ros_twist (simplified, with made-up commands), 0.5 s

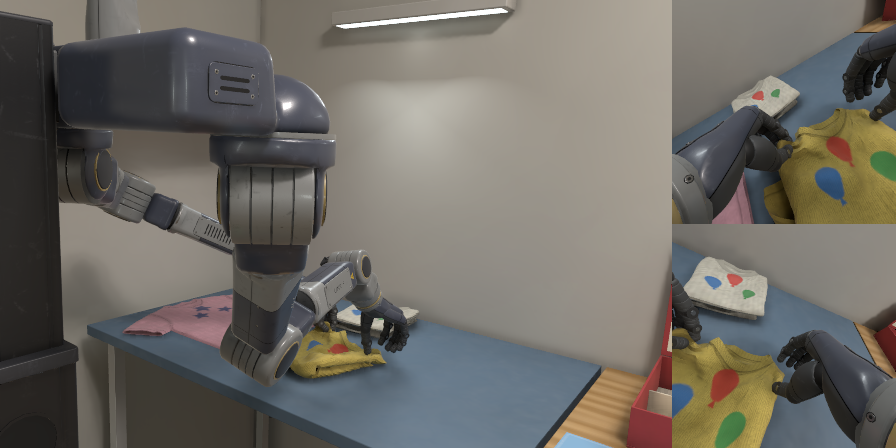R 634 11 45, 10 18 -98, 96 -26 5, 32, tips 12 24 126, 24 70 124, 3 72 126, -13 74 122, -29 74 110. L 651 162 41, 5 -33 -94, -97 20 -12, 0, tips 17 -45 122, 22 -59 126, 4 -55 125, -13 -51 121, -28 -53 110. Base. Camera -344 -623 484, 78 60 -16, 61 -79 4

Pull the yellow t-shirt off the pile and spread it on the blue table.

right_twist: {linear: {x: 0.006, y: -0.002, z: 0.006}, angular: {x: -0.13, y: 0.04, z: -0.17}}
right_gripper: {position: 0.043}
right_thumb: {thumb_x: 0.003, thumb_y: -0.004, thumb_z: -0.002}
right_index: {index_x: -0.005, index_y: 0.005, index_z: 0.003}
right_middle: {middle_x: 0.002, middle_y: 0.005, middle_z: 0.002}
right_ring: {ring_x: 0.000, ring_y: 0.003, ring_z: -0.001}
right_little: {little_x: 0.002, little_y: 0.007, little_z: -0.001}
left_twist: {linear: {x: -0.001, y: 0.003, z: 0.000}, angular: {x: -0.21, y: -0.16, z: -0.19}}
left_gripper: {position: 0.000}
left_thumb: {thumb_x: 0.000, thumb_y: 0.000, thumb_z: 0.000}
left_index: {index_x: 0.000, index_y: 0.000, index_z: 0.000}
left_middle: {middle_x: 0.000, middle_y: 0.000, middle_z: 0.000}
left_ring: {ring_x: 0.000, ring_y: 0.000, ring_z: 0.000}
left_little: {little_x: 0.000, little_y: 0.000, little_z: 0.000}
cmd_vel: {linear: {x: 0.000, y: 0.000}, angular: {z: 0.000}}
